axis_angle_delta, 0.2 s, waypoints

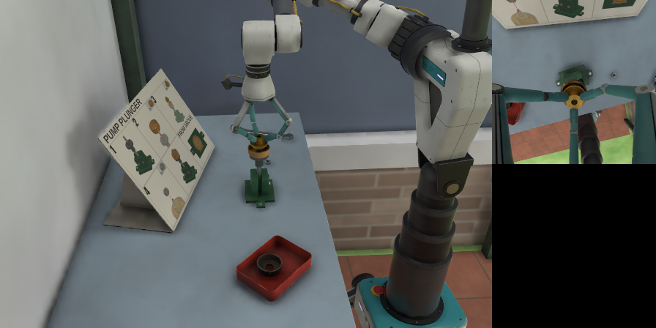R 475 -92 972, 0 0 -100, -79 -61 0, 23, tips 0 -17 167, 16 9 166, -15 9 167. Camera 613 975 1625, -8 -83 -55, -99 11 -3

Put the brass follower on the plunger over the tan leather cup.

position: 0.0 0.0 -0.7; rotation: 0.81 -0.57 -0.10 0.1; gripper: 0.8; thumb: 0.0 0.5 -0.2; index: -0.6 -0.4 -0.3; middle: 0.5 -0.4 -0.3
